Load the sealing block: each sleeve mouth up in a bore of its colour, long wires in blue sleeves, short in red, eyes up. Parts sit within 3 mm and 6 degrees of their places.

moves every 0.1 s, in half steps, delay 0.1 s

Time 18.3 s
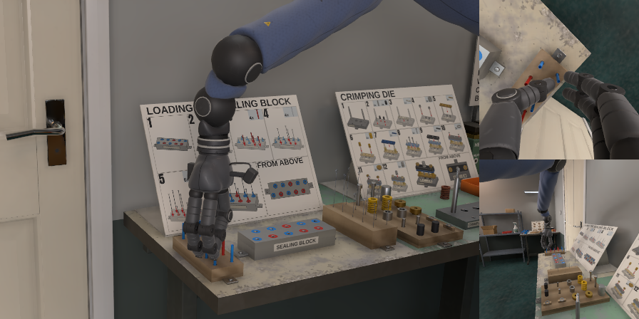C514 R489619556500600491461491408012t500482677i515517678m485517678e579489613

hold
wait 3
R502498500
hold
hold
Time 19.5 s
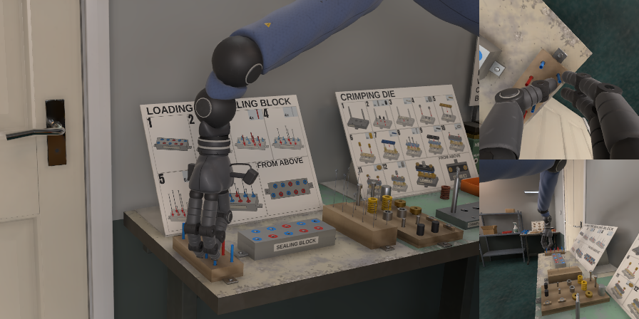C514 R489619556500600491461491408003t500487677i515512678m485512678e579489614

Rt500505500i500494500m500494500
Rt500502499i500498499m500498499
Rt500501499
R500494498
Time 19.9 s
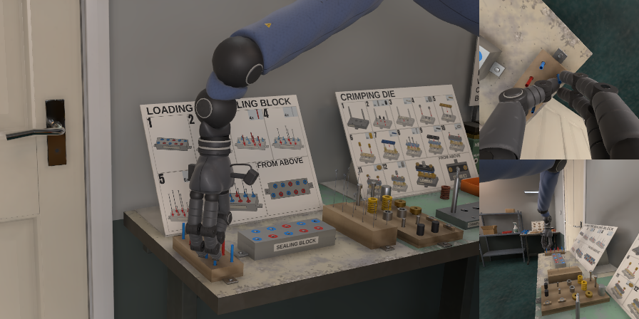C514 R489619556500600491461491408000t500489677i515509679m485508678e579489614

R500474498t500502499i500498499m500499500
R502448498m500499500
R506426501e517458494
R511416509
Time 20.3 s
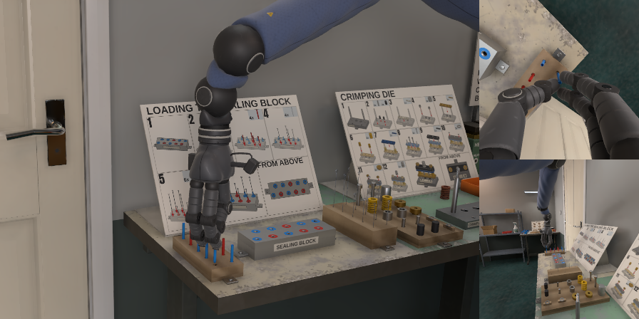C514 R489610557500600491461491408000t500490676i515510678m485507678e582483614

R536436532
R561466558
R574486572e558482572
R576494574e560484570
